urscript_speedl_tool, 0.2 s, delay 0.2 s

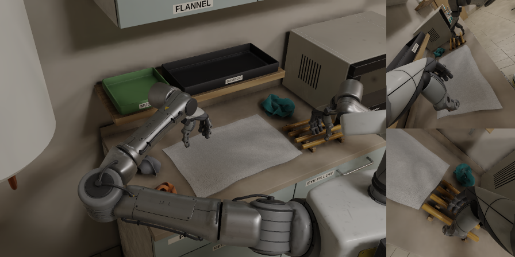R 479 935 1189, 7 98 -16, -41 17 90, 43, tips 14 20 134, 25 80 136, 6 80 135, -11 80 131. L 4 816 1016, 0 100 0, -74 0 -68, 63, tips 13 -14 134, 25 -93 136, 6 -94 135, -11 -95 131. Base. Camera 996, 0 61 80, 100 1 0

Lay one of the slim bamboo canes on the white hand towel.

speedl(in_tool([-0.004, 0.009, 0.048, 0.00, 0.00, 0.00]), a=5) # right
rq_move(171) # right
set_thumb([-0.002, 0.002, 0.000]) # right
set_index([0.000, -0.005, 0.000]) # right
set_middle([0.000, -0.005, 0.000]) # right
set_ring([0.000, -0.005, 0.000]) # right
speedl(in_tool([-0.005, 0.041, -0.009, -0.02, -0.02, 0.29]), a=5) # left
rq_move(99) # left
set_thumb([0.001, -0.011, 0.000]) # left
set_index([0.000, 0.017, 0.003]) # left
set_middle([0.000, 0.006, 0.000]) # left
set_ring([0.000, 0.023, 0.000]) # left
set_base([0.000, 0.000, 0.00])
